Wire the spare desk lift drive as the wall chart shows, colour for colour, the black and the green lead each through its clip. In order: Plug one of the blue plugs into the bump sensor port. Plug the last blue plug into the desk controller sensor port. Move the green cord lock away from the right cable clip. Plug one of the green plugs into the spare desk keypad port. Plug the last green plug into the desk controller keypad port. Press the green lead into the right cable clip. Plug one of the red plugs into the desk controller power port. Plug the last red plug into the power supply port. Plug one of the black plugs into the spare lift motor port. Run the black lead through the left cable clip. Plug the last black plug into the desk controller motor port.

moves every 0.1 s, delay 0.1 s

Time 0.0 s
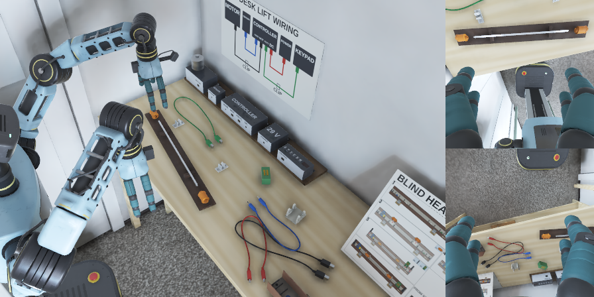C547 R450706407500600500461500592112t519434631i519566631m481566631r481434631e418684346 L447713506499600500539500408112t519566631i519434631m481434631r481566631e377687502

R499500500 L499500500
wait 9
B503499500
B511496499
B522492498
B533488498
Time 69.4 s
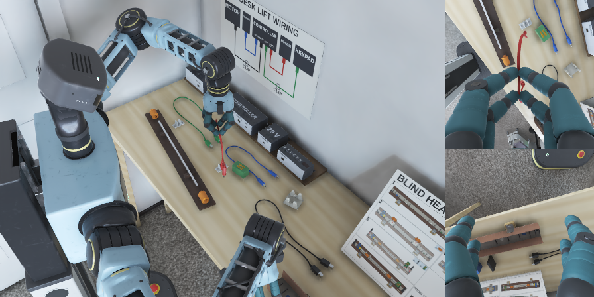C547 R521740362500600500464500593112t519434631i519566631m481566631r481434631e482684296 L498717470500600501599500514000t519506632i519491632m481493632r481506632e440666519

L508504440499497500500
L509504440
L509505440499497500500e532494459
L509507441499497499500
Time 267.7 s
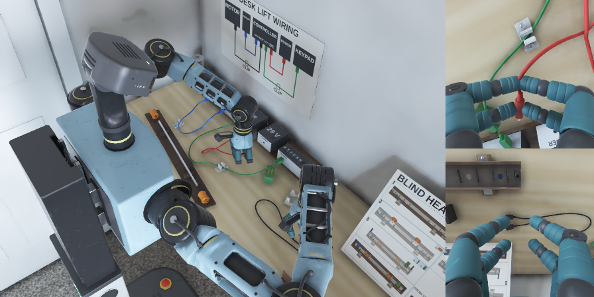C547 R552740396500600500440500580023t519480631i519520631m481520631r481480631e532687322 L516776497496600499474500597000t519505607i519494606m481490606r481510606e451691520

L519510526500465500500
L519514523500475500500
L518516519
L512513512
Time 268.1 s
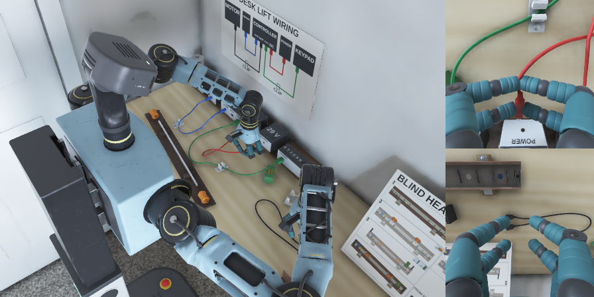C547 R552740396500600500440500580023t519480631i519520631m481520631r481480631e532687322 L522779505496600497439500579000t519506607i519494606m481490606r481510606e454695518

hold
hold
hold
hold
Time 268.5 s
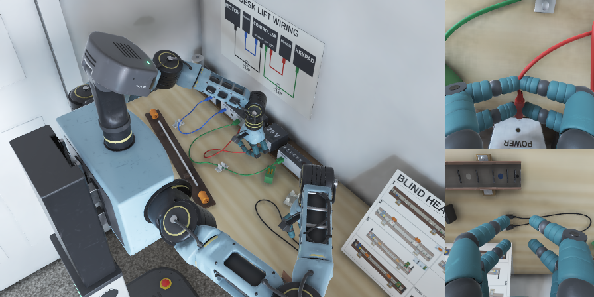C547 R552740396500600500440500580023t519480631i519520631m481520631r481480631e532687322 L525783508496600497435500576000t519506607i519494606m481490606r481510606e456698515

L499500500500500499500
hold
hold
hold
L503500504
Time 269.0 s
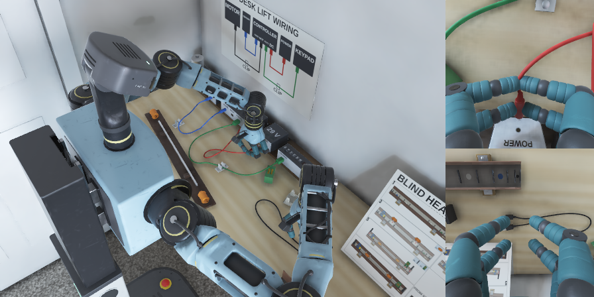C547 R552740396500600500440500580023t519480631i519520631m481520631r481480631e532687322 L525783508497600497435500576000t519505607i519494606m481490606r481510606e456698515

L507500507
L509500508
L508501508
hold
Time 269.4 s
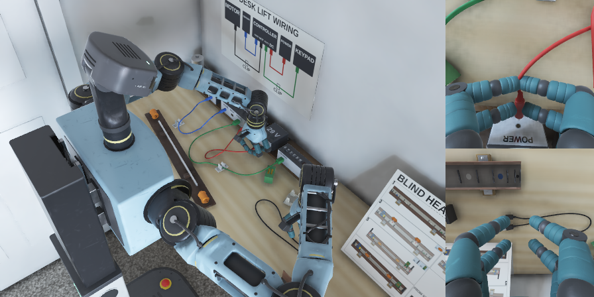C547 R552740396500600500440500580023t519480631i519520631m481520631r481480631e532687322 L527783509497600497435500576000t519505607i519494606m481490606r481510606e457699514

Lt500491493
L500499501
hold
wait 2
Lr500485489
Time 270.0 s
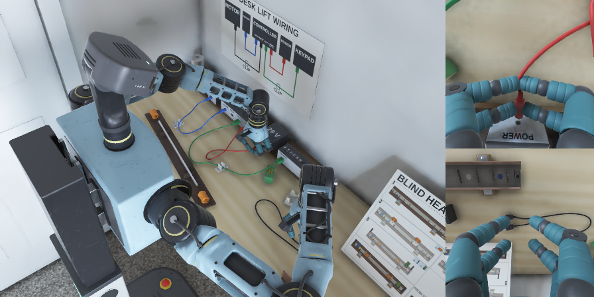C547 R552740396500600500440500580023t519480631i519520631m481520631r481480631e532687322 L528783511497600497435500576000t519505607i519494606m481490606r481510606e459700513

Li500513489
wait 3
Lm500515488
hold
Lt500490493i500514489
Lr500485488
hold
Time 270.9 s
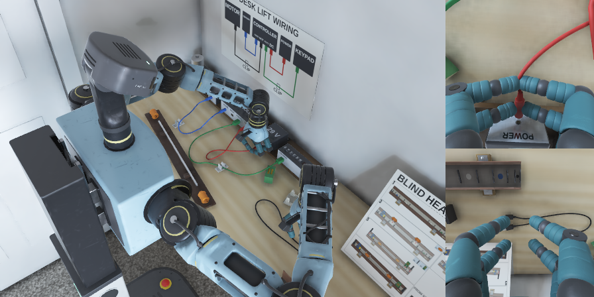C547 R552740396500600500440500580023t519480631i519520631m481520631r481480631e532687322 L529783511497600497435500576000t519505607i519494606m481489607r481510607e459700513

Lt500490492
hold
L500499501
L501499503
L502499503
L502499503
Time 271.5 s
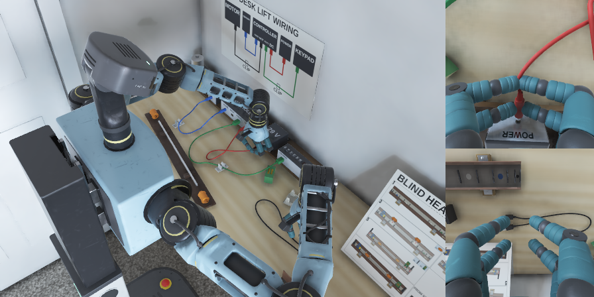C547 R552740396500600500440500580023t519480631i519520631m481520631r481480631e532687322 L529783511497600497435500576000t519505607i519494607m481489607r481510607e459700513

hold
Li500515488
L500500501
hold
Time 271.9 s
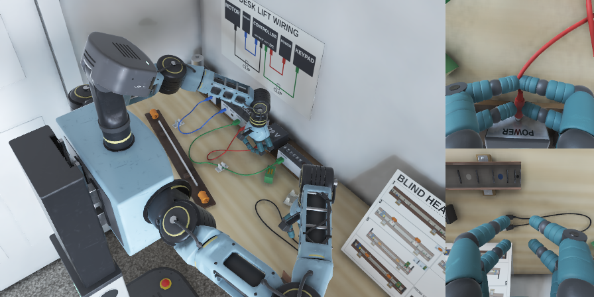C547 R552740396500600500440500580023t519480631i519520631m481520631r481480631e532687322 L529783512497600497435500576000t519505608i519494607m481489607r481510607e459700512

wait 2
L500500502
L501500502
L502500503
L502500503
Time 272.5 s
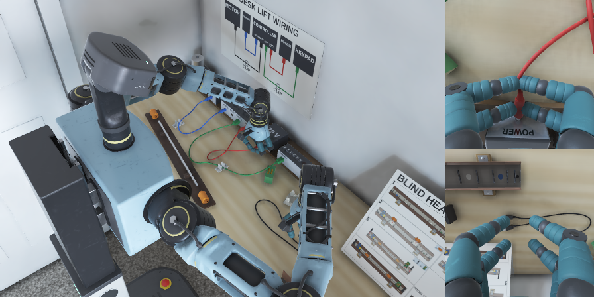C547 R552740396500600500440500580023t519480631i519520631m481520631r481480631e532687322 L530783512497600497435500576000t519505608i519494607m481489607r481510607e460700512

L502500503
hold
hold
hold
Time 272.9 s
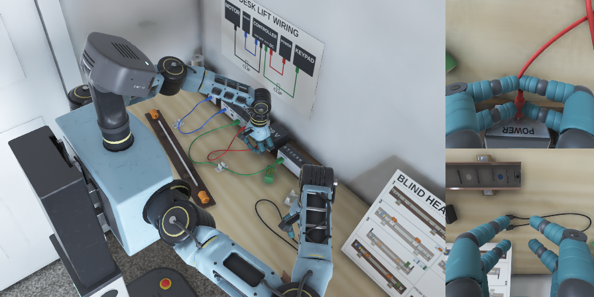C547 R552740396500600500440500580023t519480631i519520631m481520631r481480631e532687322 L530783512497600497435500576000t519505608i519494607m481489607r481510607e460701511

L503500503
L504499505
L506499506
L507499507m500515488
Li500515487
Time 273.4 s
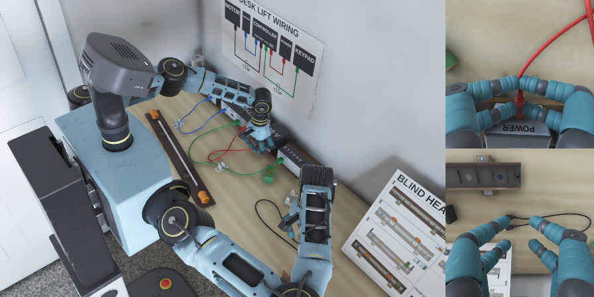C547 R552740396500600500440500580023t519480631i519520631m481520631r481480631e532687322 L531783513498600497435500576000t519505608i519494607m481490607r481510607e461701510

hold
Lr500484487
hold
hold
L501500503
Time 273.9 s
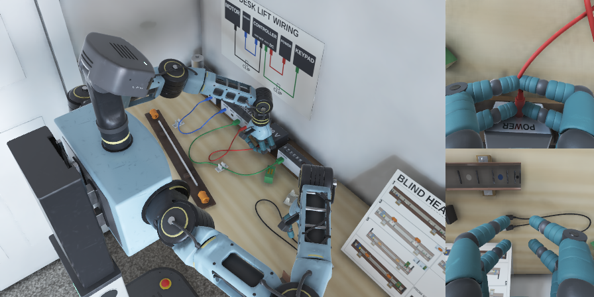C547 R552740396500600500439500580023t519480631i519520631m481520631r481480631e532687322 L531783513498600497435500576000t519505608i519494607m481490607r481510608e462701509

L500500502
Lt500495495i500509492m500510492r500490492
L500500502t500506499i500497498m500500498r500500498
L500500502500500500500t500510501i500488502m500492502r500508502
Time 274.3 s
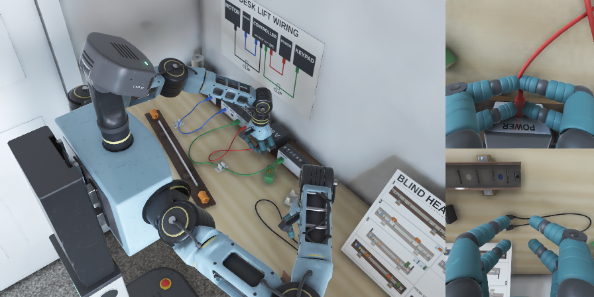C547 R552740396500600500440500580023t519480631i519520631m481520631r481480631e532687322 L531783513498600498435500576000t519506608i519494607m481490607r481510608e461701510

Lt500512501i500487502m500491502r500509501
Lt500511502i500487503m500491503r500509502
Lt500506501i500494501m500492502r500504501
Lt500502500i500498500
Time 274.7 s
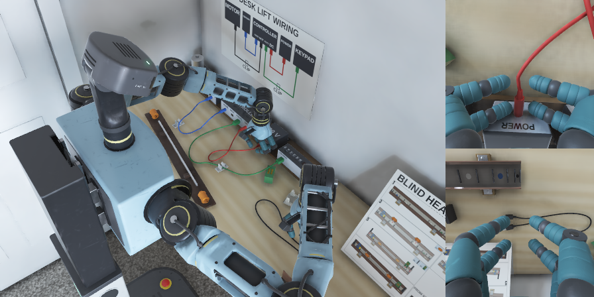C547 R552740396500600500440500580023t519480631i519520631m481520631r481480631e532687322 L532783513498600498435501576022t519519609i519481609m481482609r481519609e461701510

L499497499i500501500
L498491499
L496481498
L491470495
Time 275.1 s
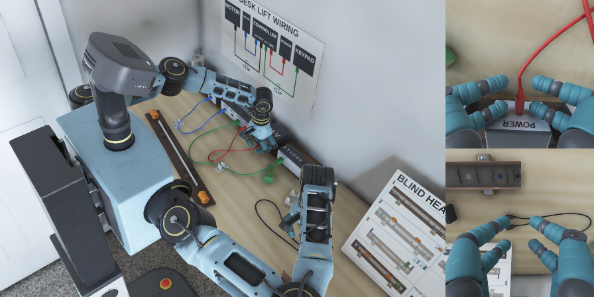C547 R552740396500600500440500580023t519480631i519520631m481520631r481480631e532687322 L532782513498600498435500576023t519520609i519481609m481478610r481520609e461701510

L485459490501500500500m500501500e484469518
Re501499501 L477450484501500499500m500503500e477462523
L471444479501500499500
L470448478501500499500
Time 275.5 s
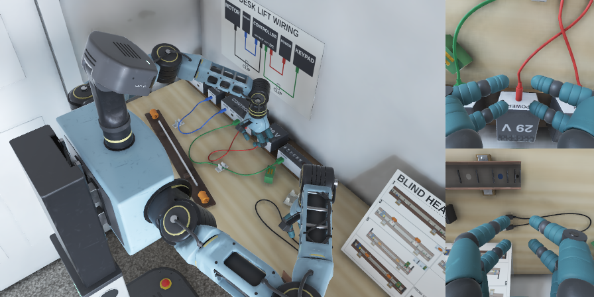C547 R552740396500600500440500580023t519480631i519520631m481520631r481480631e532687322 L528770510499600499435500576023t519520609i519481609m481479610r481520609e456692516

L473456481501500499500
L481471488
L489484493
hold
